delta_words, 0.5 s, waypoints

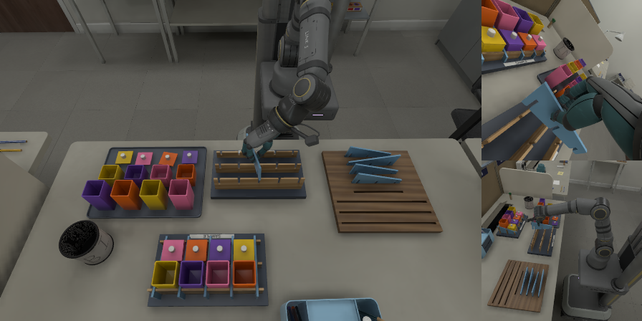R 34 546 372, -7 100 1, -97 -6 -25, 0, tips 13 34 103, 20 45 105, 5 44 105. Base. Camera 694, -1 83 55, 100 1 0

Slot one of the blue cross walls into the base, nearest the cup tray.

R left 100 down 5 away 9 tipnear 1 cw 14 tipleft 1t507538474i494479488m497478485 B500500500
